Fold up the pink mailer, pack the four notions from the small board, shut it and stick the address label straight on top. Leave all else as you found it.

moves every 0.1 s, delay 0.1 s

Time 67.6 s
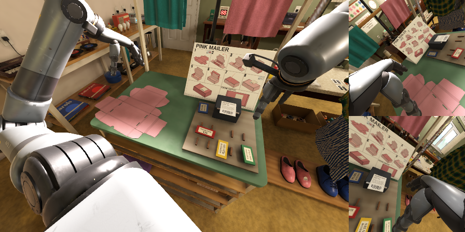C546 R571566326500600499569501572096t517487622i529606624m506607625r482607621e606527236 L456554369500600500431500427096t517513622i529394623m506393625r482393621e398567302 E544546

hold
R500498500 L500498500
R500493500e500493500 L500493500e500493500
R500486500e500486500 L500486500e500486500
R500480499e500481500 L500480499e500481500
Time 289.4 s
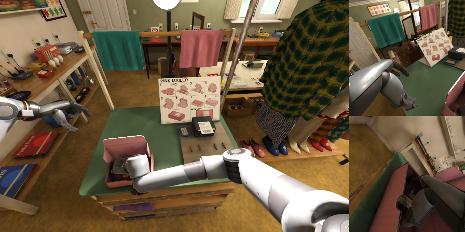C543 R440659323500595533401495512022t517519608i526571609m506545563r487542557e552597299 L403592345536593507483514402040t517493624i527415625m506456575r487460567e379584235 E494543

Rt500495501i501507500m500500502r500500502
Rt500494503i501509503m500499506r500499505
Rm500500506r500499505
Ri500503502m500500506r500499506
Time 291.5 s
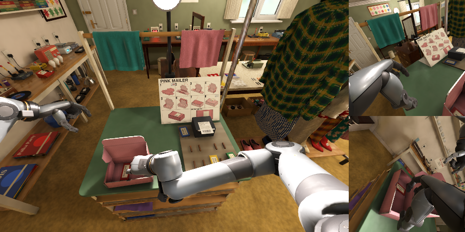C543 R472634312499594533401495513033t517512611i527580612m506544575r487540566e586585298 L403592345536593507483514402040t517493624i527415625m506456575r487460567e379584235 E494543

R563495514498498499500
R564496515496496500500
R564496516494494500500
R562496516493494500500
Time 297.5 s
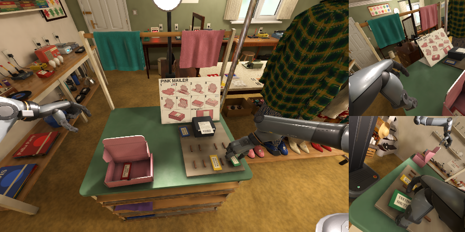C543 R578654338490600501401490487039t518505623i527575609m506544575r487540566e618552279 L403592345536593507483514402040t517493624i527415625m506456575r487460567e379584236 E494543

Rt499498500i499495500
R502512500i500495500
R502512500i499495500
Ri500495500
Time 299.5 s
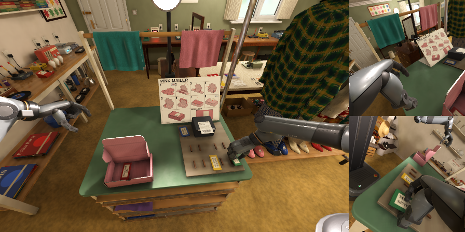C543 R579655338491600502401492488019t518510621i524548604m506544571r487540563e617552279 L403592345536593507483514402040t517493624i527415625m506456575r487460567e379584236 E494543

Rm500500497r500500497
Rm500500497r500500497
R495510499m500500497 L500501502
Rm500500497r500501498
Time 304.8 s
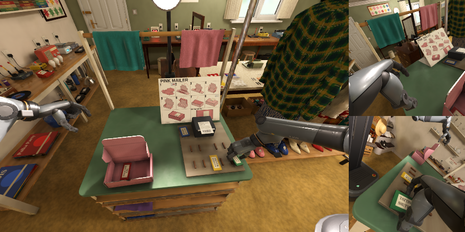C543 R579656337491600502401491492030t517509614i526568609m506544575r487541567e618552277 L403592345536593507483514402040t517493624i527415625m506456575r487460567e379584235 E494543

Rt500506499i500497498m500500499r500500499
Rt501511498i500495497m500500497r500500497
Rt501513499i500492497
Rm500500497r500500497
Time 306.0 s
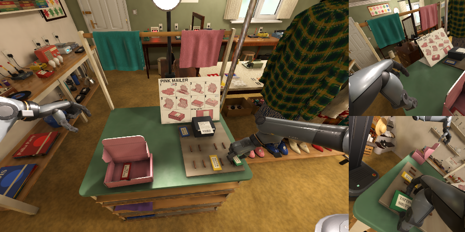C543 R580656338491600502401492492028t517511613i526567609m506544567r487541559e618552278 L403592345536593507483514402040t517493624i527415625m506456575r487460567e379584235 E494543

hold
hold
hold
hold
R498504499500500499500
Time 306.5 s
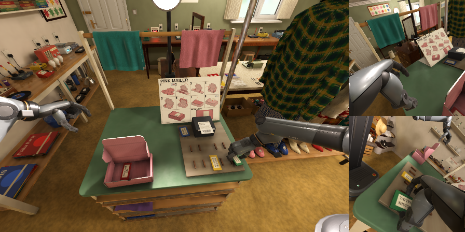C543 R580656338492600502401492492028t517511612i526567609m506544569r487541561e618552278 L403592345536593507483514402040t517493624i527415625m506456575r487460567e379584235 E494543

R498504499501500498500
R499505500501500497500
R499505500500500497500t500505501m500500501r500500501
R499503500t500506501i500496499e499497503
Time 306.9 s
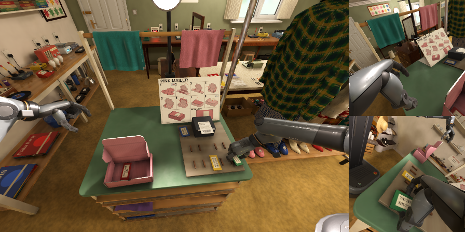C543 R580657338496600503400496492028t517511612i526567608m506544569r487541561e618552278 L403592345536593507483514402040t517493624i527415625m506456575r487460567e379584235 E494543

R499502500t500507500i500495498m500500499r500500499
R499501500
R499500500
R499495500t501509499i500494498m500500499r500501499
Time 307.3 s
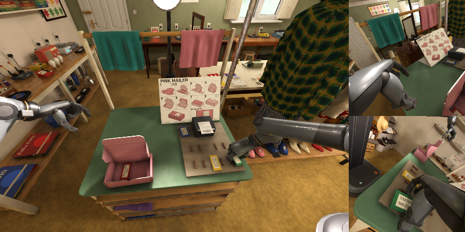C543 R579657337497600503400497492028t517510613i526567608m506544568r487541560e618550278 L403592345536593507483514402040t517493624i527415625m506456575r487460567e379584235 E494543

R499491499
R500490500t501510499i500493497m500500498r500501498
R501492500
Rt500507497i499495499m500501498r500500498
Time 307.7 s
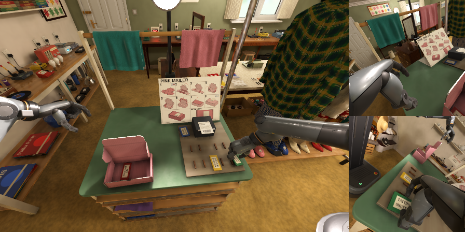C543 R579653337496600503400497492018t518518612i525561606m506544567r487542559e618549277 L403592345536593507483514402040t517493624i527415625m506456575r487460567e379584235 E494543

Rt500505497m500501498
Rt500495496i500500504m500500509r500498509
Rt500496497i500499503m500499510
Rt500502498i500498502
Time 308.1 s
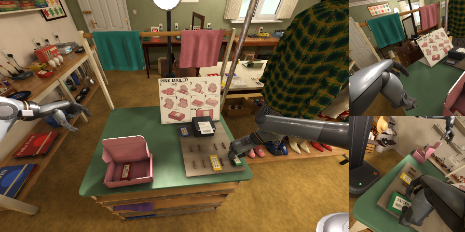C543 R579653337496600503400496492014t518520609i525559608m506544570r487540562e618548276 L403592345536593507483514402040t517493624i527415625m506456575r487460567e379584235 E494543

Ri500495500r500500502
Ri499495500
Rt499505500i499495500
Rt499505500i499496500
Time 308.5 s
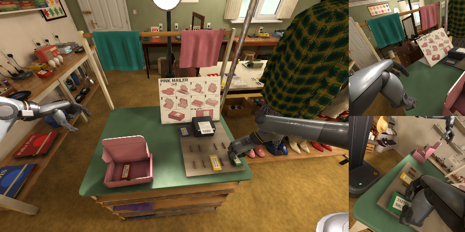C543 R579653337496600503400496492008t518524608i525554609m506544575r487540567e618548276 L403592345536593507483514402040t517493624i527415625m506456575r487460567e379584235 E494543

Rt500505500
Rt500505500
Rt500505500
R500499500t500505500i500504500
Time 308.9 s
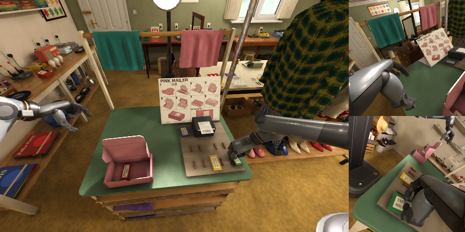C543 R579653337496600503400496492000t517530608i524551609m506544575r487540567e618548276 L403592345536593507483514402040t517493624i527415625m506456575r487460567e379584235 E494543

R500491500500501500500t500498500i501512500
R500479500500504500500t500491500i502517500
R501478499501512499500t500486500i502519500
R502486498501522499500t500484503i502519503
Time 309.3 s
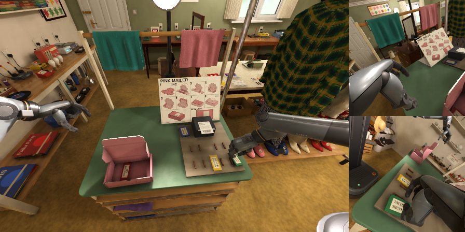C543 R579647337497600503400497497010t517528608i526564609m506544575r487540567e619546274 L403592345536593507483513402040t517493624i527415625m506456575r487460567e379584235 E494543

R503492499501528499500t500484509i501518510
R503494499501529498500t500484513i501517515
R502494499502528498500t499481512i501517512
R502494499502527498500t500482507i501516506
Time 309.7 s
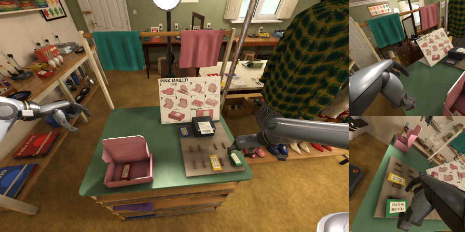C543 R581644337501600505407499536042t517508619i527588622m506544575r487540567e622539265 L403592345536593507483514402040t517493624i527415625m506456575r487460567e379584235 E494543

R502495499502523499500
R501496500501517499500
R501497500501512499500t500498500
R501498500501511500500
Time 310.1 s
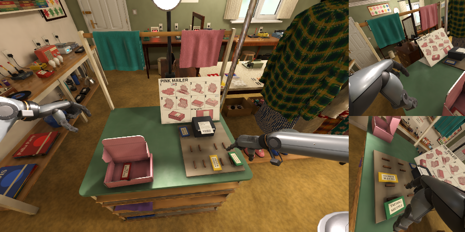C543 R582641337505600506422500563063t517493623i529601625m506544575r487540567e623534259 L403592345536593507483514402040t517493624i527415625m506456575r487460567e379584235 E494543

R502498500501511500500
R501497500501511499500
R500497500501511499500
R500497500501511500500
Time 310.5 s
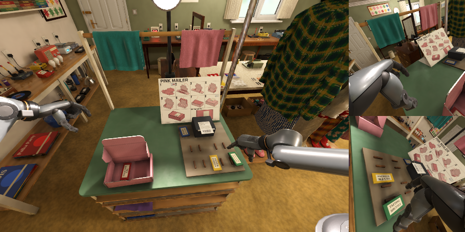C543 R582640337507600506433500574064t517492623i529601625m506544575r487540567e623534256 L403592345536593507483514402040t517493624i527415625m506456575r487460567e379584235 E494543

R501497500501511500500
R501497500501512500500
R501497501501513500500
R501495501502519499500
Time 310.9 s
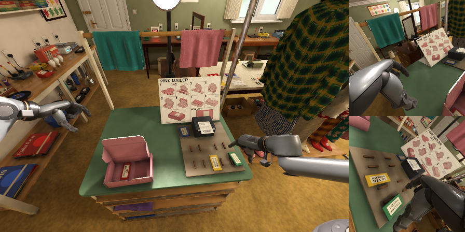C543 R582639336509599505447500585064t517492623i529601625m506544575r487540567e624534254 L403592345536593507483514402040t517493624i527415625m506456575r487460567e379584235 E494543

R501493500502526499500
R502493500502529499500
R502494500501527499500
R501496500501517499500
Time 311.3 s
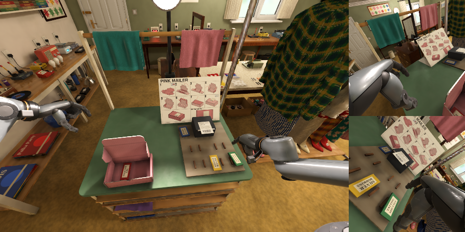C543 R583637336512599504482498598064t517492623i529601625m506544575r487540567e624534253 L403592345536593507483514402040t517493624i527415625m506456575r487460567e379584235 E494543

R500498500500506499500
R500500500
hold
hold
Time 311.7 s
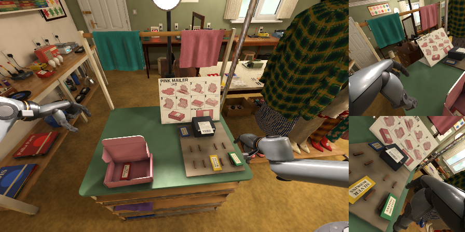C543 R583636336513599503492498600064t517492623i529601625m506544575r487540567e624535254 L403592345536593507483514402040t517493624i527415625m506456575r487460567e379584235 E494543

hold
R497521500500498500500e503519505
R495541500500497500500
R496543499500498500500
R498531500
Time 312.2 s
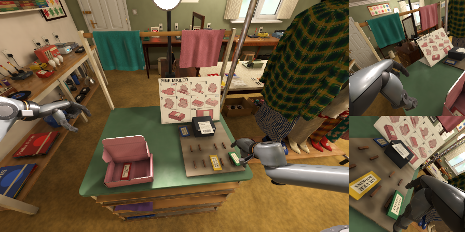C543 R582647336514599503489499599064t517492623i529601625m506544575r487540567e625542256 L403592345536593507483514402040t517493624i527415625m506456575r487460567e379584235 E494543

R499519499
R499509499
R500503500
hold
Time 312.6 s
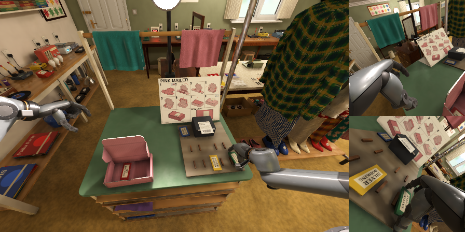C543 R582654336514599503489498599064t517492623i529601625m506544575r487540567e625550258 L403592345536593507483514402040t517493624i527415625m506456575r487460567e379584235 E494543

hold
R500500500
hold
R500501500
hold
R500502500
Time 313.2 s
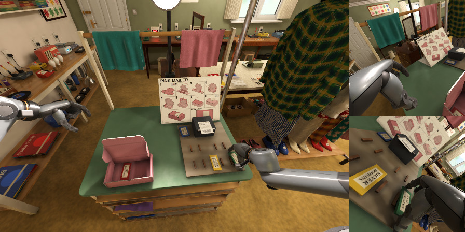C543 R582654336514599503489498599064t517492623i529601625m506544575r487540567e625551258 L403592345536593507483514402040t517493624i527415625m506456575r487460567e379584235 E494543

hold
Ri500499500
hold
hold
Rt500506501i499495500
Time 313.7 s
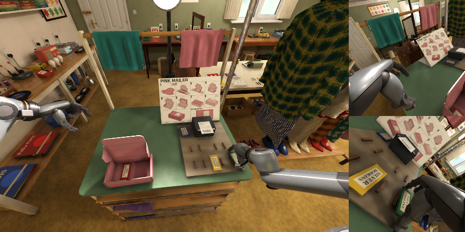C543 R582655336514599503489498599064t516491623i529601625m506544575r487540567e625551258 L403592345536593507483514402040t517493624i527415625m506456575r487460567e379584235 E494543

Rt500511500i499489500
Rt501513498i499487498
Rt501505501i500495501m500500499
Rt501512501i499490501m500500497r500500497
